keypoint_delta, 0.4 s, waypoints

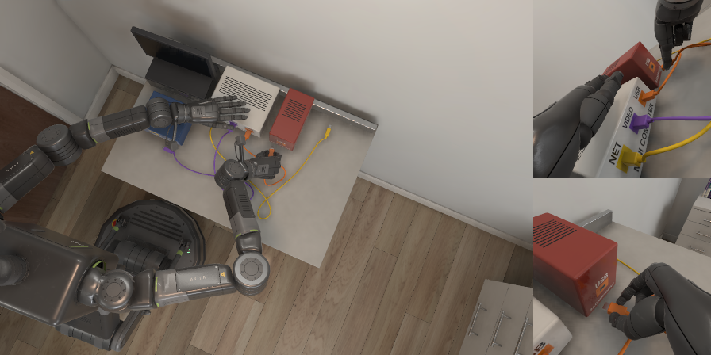R 13 1320 278, 10 85 51, 99 -2 -16, 4, tips 17 34 124, 15 61 126, 6 45 63, -10 43 55, -22 42 51. L -149 1295 387, 41 91 13, -91 42 -7, 29, tips 55 -104 75, 26 -143 97, 4 -153 102, -18 -145 97, -40 -123 85. Base. Camera 1363, 0 99 15, 100 0 0

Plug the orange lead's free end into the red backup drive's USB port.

R499495502535501493524501486t500510497i501489496m500500500r500500500l501499501 L500500500496502499504498500t500500500i500500500m500499500r500500500 B500500500
